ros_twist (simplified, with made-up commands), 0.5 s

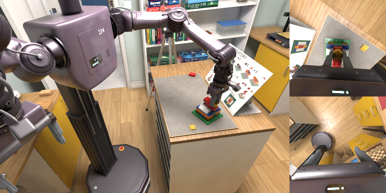R 283 -419 1248, 0 0 -100, 0 -100 0, 110. L 596 284 941, 0 0 -100, -54 -84 0, 30. Base. Camera 595 -483 1557, -39 68 -62, 90 44 -8

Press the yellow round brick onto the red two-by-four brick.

right_twist: {linear: {x: -0.001, y: -0.001, z: 0.000}, angular: {x: 0.00, y: 0.00, z: 0.00}}
right_gripper: {position: 0.110}
left_twist: {linear: {x: -0.002, y: -0.001, z: -0.019}, angular: {x: 0.00, y: 0.00, z: 0.00}}
left_gripper: {position: 0.017}
cmd_vel: {linear: {x: 0.000, y: 0.000}, angular: {z: 0.000}}
